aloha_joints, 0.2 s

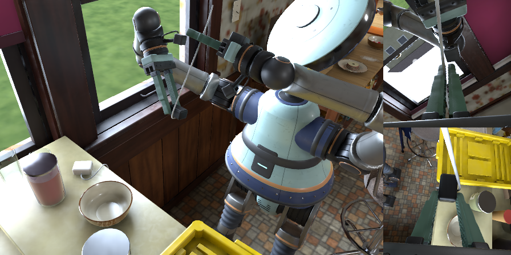R joints 128 54 -76 92 -49 94 -41, 385 -172 326, 22 58 -78, 96 3 29, 29. L joints 145 21 -98 95 44 14 69, 306 -175 498, 3 -99 10, 86 8 51, 3. Torso joints 370. Camera 877 298 792, -61 -50 -61, -65 76 3
[2.536, 0.363, -1.710, 1.656, 0.765, 0.247, 1.210, 0.04, 2.232, 0.940, -1.324, 1.599, -0.855, 1.642, -0.709, 0.36, 0.370]

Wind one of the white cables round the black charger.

[2.470, 0.400, -1.660, 1.800, 0.650, 0.253, 0.854, 0.08, 2.222, 0.901, -1.343, 1.511, -0.880, 1.652, -0.712, 0.00, 0.370]
